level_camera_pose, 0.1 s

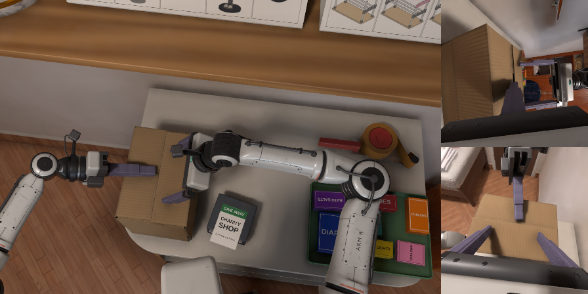R -122 1016 340, -54 84 6, 11 0 99, 128. L -180 1023 352, 92 38 9, 38 -92 3, 0. Base. Camera 1239, 1 92 38, 100 -1 0
R470754335446584506511500599128 L455756338592538509538408503000 B500500500

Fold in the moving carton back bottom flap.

R470756335447585506511500599128 L454758338591540509540409504000
